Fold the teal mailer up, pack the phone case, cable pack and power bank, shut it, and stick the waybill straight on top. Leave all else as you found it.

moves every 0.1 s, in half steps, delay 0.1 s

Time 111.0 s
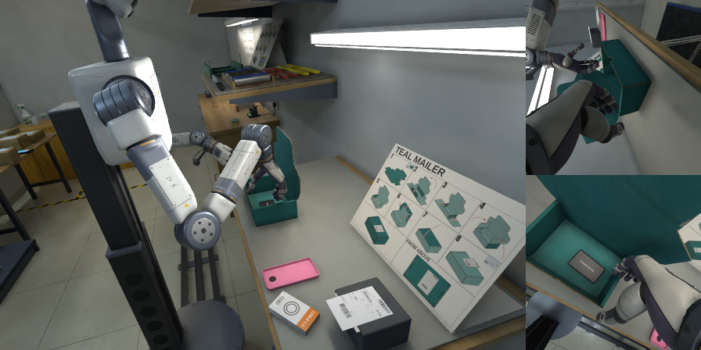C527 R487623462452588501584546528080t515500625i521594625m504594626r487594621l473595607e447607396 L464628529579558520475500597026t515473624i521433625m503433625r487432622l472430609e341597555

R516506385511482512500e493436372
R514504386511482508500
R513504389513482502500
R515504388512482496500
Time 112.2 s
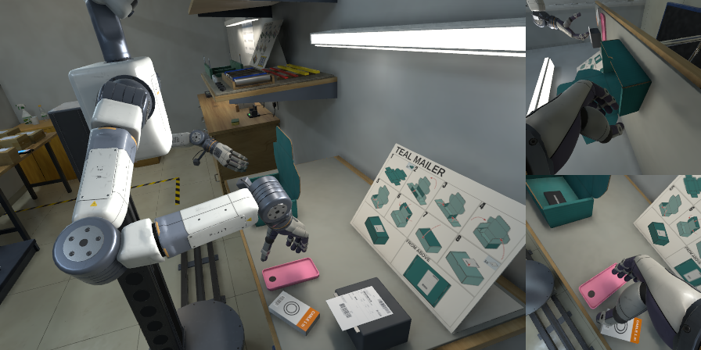C527 R497626391471596501570520568080t515500625i521594625m504594626r487594621l473595607e421576345 L464628529579558520475500597026t515473624i521433625m503433625r487432622l472430609e341597555

R506504409500482462500
R504504430498486462500
R502504461499492476500
hold
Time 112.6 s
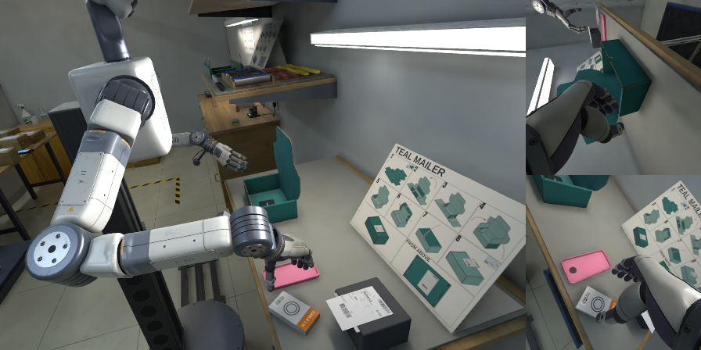C527 R499627372499600500565501576080t515500625i521594625m504594626r487594621l473595607e405579348 L464628529579558520475500597026t515473624i521433625m503433625r487432622l472430609e341597555

R502500499499500498500
R501500502
hold
hold
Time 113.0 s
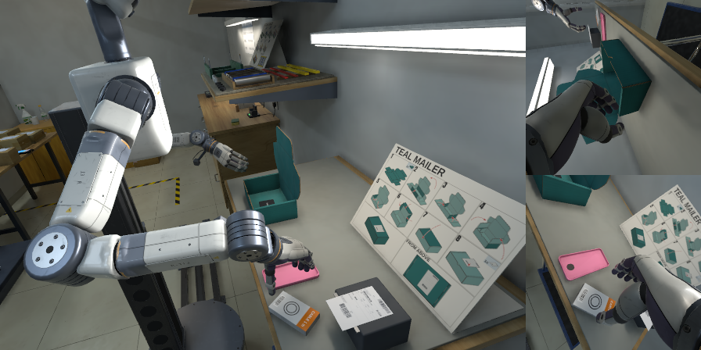C527 R499627372500600500565500576080t515500625i521594625m504594626r487594621l473595607e405579348 L464628529579558520475500597026t515473624i521433625m503433625r487432622l472430609e341597555

hold
R504526495
R509552491
R511572487
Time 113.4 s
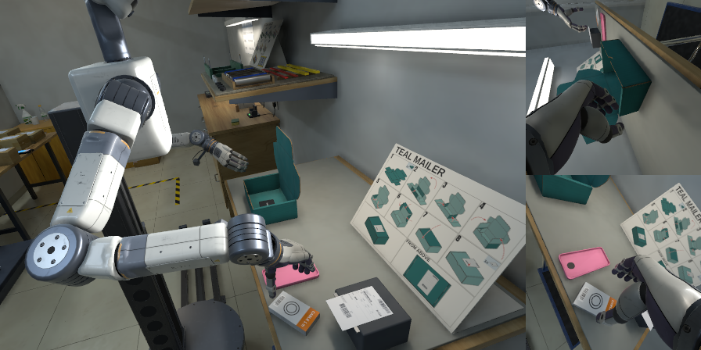C527 R500632371500600500565500576080t515500625i521594625m504594626r487594621l473595607e406581349 L464628529579558520475500597026t515473624i521433625m503433625r487432622l472430609e341597555

R511576487
R506568490
R503556496
R500546500
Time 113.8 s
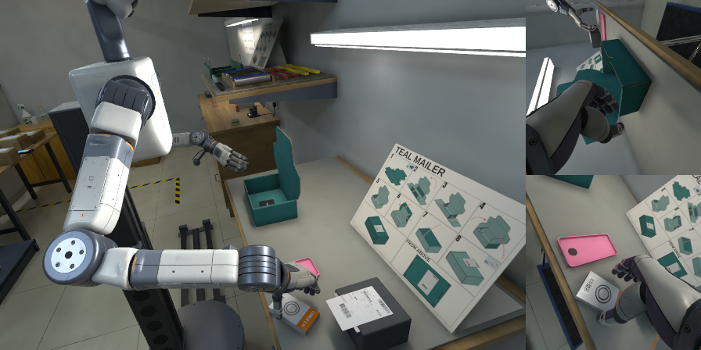C527 R502647369500600500565500576080t515500625i521594625m504594626r487594621l473595607e409585352 L464628529579558520475500597026t515473624i521433625m503433625r487432622l472430609e341597555

R500540500
R500524500
hold
hold
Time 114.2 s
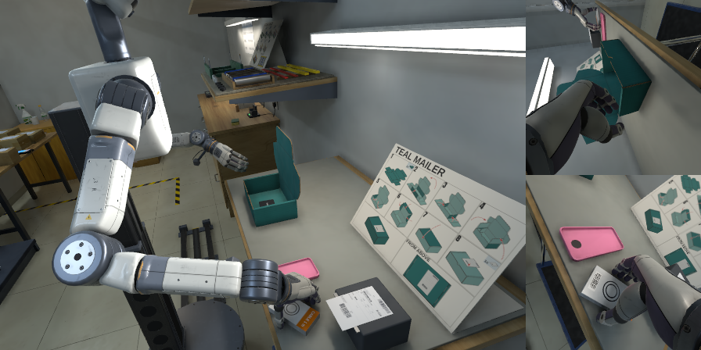C527 R502652369500600500565500576079t515500625i521594625m504594625r487594621l473595607e409587354 L464628529579558520475500597026t515473624i521433625m503433625r487432622l472430609e341597555

Rt500504500i500495500m500495500r500494500l500496502
hold
Ri500495500r500494500
Rt499503500i500495500m500495500r500494500l500493501
Rt499504500i500495500m500495500r500495500
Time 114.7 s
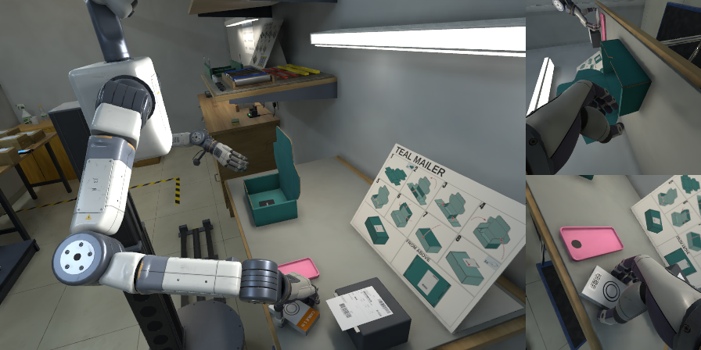C527 R502652370500600500565500576071t516503625i521588625m504590625r487587621l473591609e409587354 L464628529579558520475500597026t515473624i521433625m503433625r487432622l472430609e341597555

Ri500495500m500495500r500495500l500494500
Rt500503500i500495500m500495500r500495500l500495500
Rt500503500i500495500m500495500r500495500l500495500
Rt500503500i500495500m500495500r500495500l500495500
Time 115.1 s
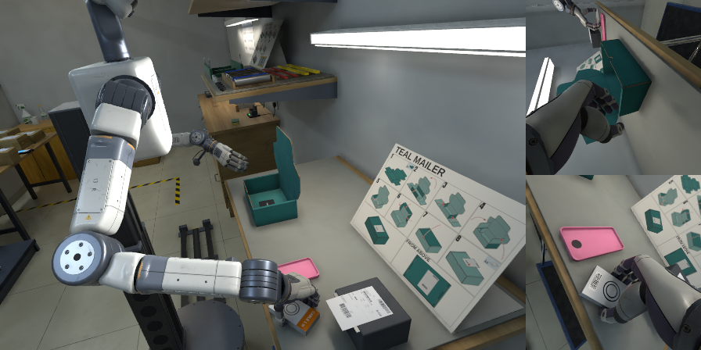C527 R501652369500600500565500576061t515507625i521582625m504585625r487581621l473582609e409587354 L464628529579558520475500597026t515473624i521433625m503433625r487432622l472430609e341597555

Rt500499500i500495500m500495500r500495500l500495500
Ri500501500m500495500r500501500l500495500
Ri500501500m500495500l500495500
Rt500500499m500495500l500495500
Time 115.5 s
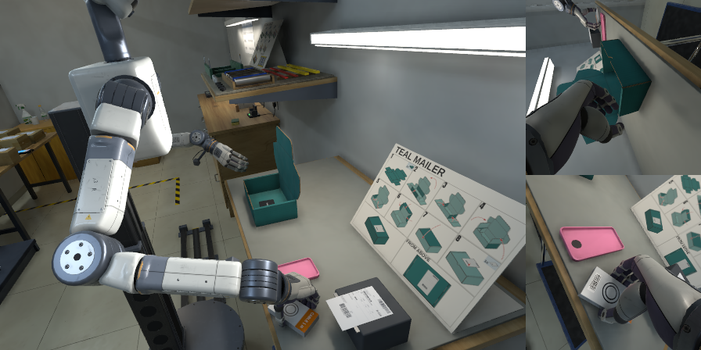C527 R501652369500600500565500576059t515506625i521580625m504579625r487579621l473575609e409587354 L464628529579558520475500597026t515473624i521433625m503433625r487432622l472430609e341597555

Rt500501500i500499500m500499500r501500500l500501500
Rt500507500i500496500
Rt500512500i500494499m500499499r500499500
R500498500
R500488500t500511499i500493499m500495499r500499500l500499500
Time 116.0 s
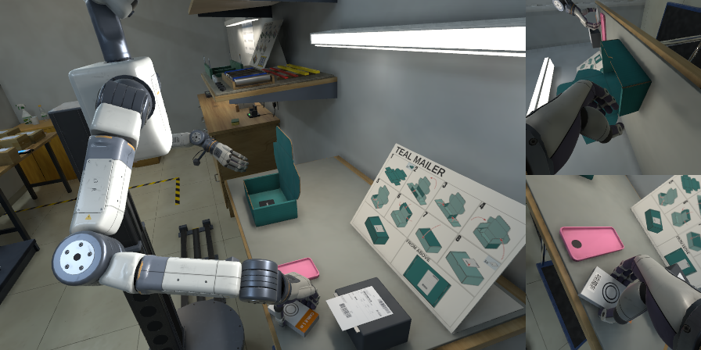C527 R501652369500600500565500576056t515508624i521579625m504579625r488579621l472575609e409587354 L464628529579558520475500597026t515473624i521433625m503433625r487432622l472430609e341597555

R500476500t501510500l500498500
R500466500m500494500r500499500
R500464500r500499500
R500474500
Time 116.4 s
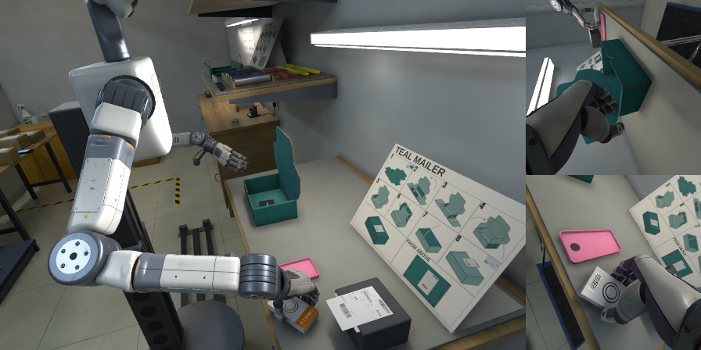C527 R501647369500600500565500576055t515507624i521578625m504578625r488579621l472574609e408585352 L464628529579558520475500597026t515473624i521433625m503433625r487432622l472430609e341597555

hold
Rt500512500i500494500m500496499r500499500
R502500499
hold
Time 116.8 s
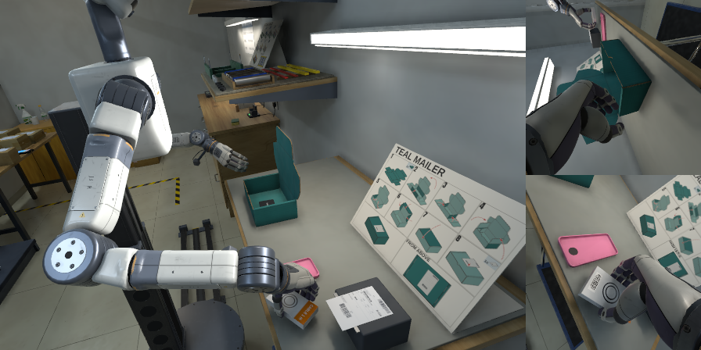C527 R501645369500600500565500576055t515507625i521578625m504577626r488578621l472574609e408584352 L464628529579558520475500597026t515473624i521433625m503433625r487432622l472430609e341597555

hold
R498472510500502500500
R495448525
R486448555500506500500
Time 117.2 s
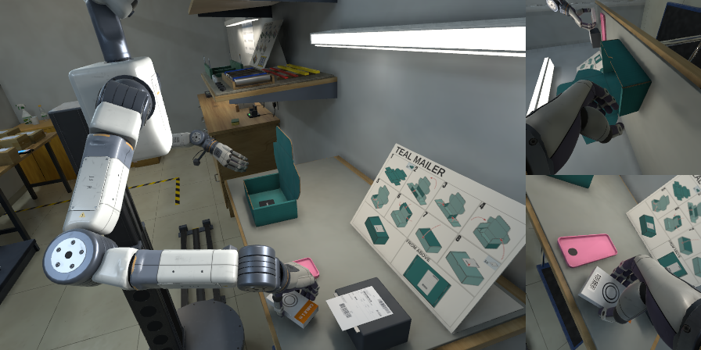C527 R501641371500600500566500575055t515508625i521578626m504578626r488578622l472574609e407583351 L464628529579558520475500597026t515473624i521433625m503433625r487432622l472430609e341597555

R478462582500512500500
R474474600500516500500
R474480604500518500500
R472482605501518502500
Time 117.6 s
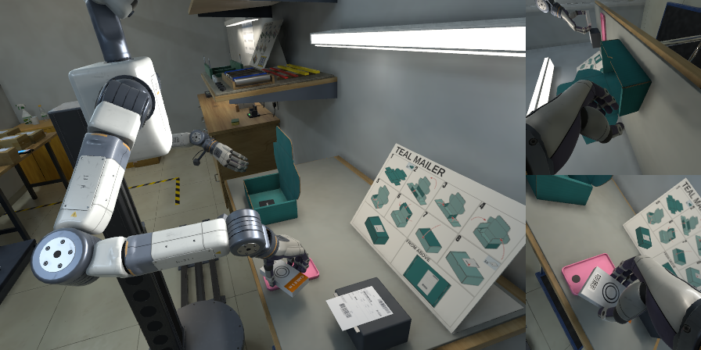C527 R497633388500600499572501569055t515508625i521578626m504578626r488578622l472574609e402585353 L464628529579558520475500597026t515473624i521433625m503433625r487432622l472430609e341597555

R474482604503516501500t499511499r500499500e486536537
R474484604502516499500e491546548
R474484604500516500500e497550554
R472484605500516500500
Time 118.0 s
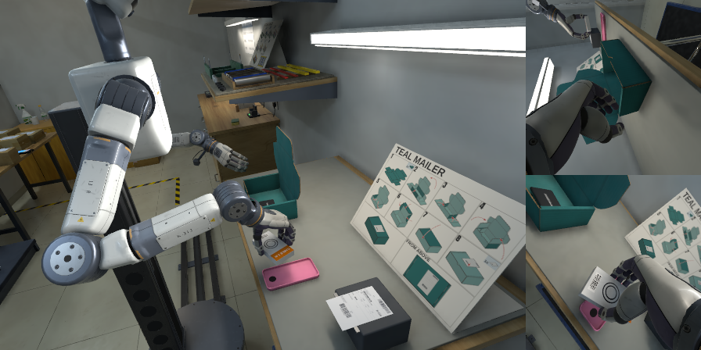C527 R491630410500600500580500560055t515507624i521578626m504578626r488578622l472574609e400594362 L464628529579558520475500597026t515473624i521433625m503433625r487432622l472430609e341597555

R474484604500518500500
R476486603500518500500
R479486606500516500500
R488490606501516502500
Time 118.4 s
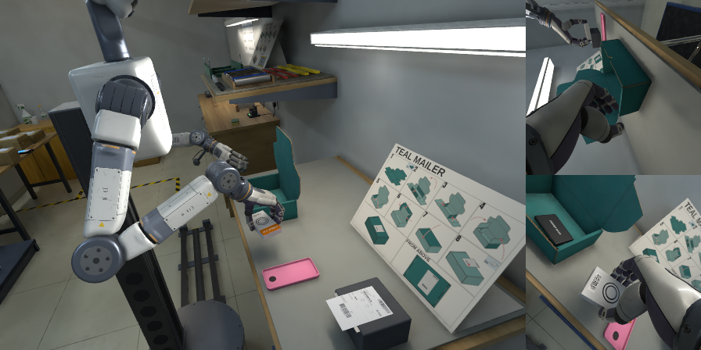C527 R485626433500600500587500549055t515507624i521578626m504577626r488578622l472574609e401605379 L464628529579558521475500597026t515473624i521433625m503433625r487432622l472430609e341597555

R498494607501518502500e522550613
R504500609500516500500e533538600
R508502609500516500500e558524567
R510502608500516500500e582516547
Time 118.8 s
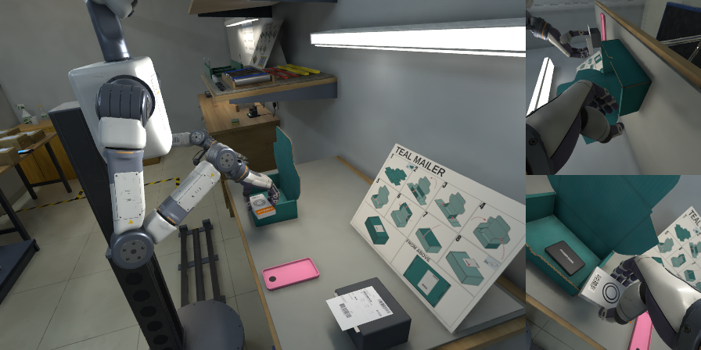C527 R485626456499600500592501538055t515507624i521578626m504577626r488578622l472574609e409613398 L464628529579558521475500597026t515473624i521433625m503433625r487432622l472430609e341597555

R511502605500516500500e588510546
R510504608500516500500e592506553
R508510604500516500500e589498552
R508536591500512500500e579492533
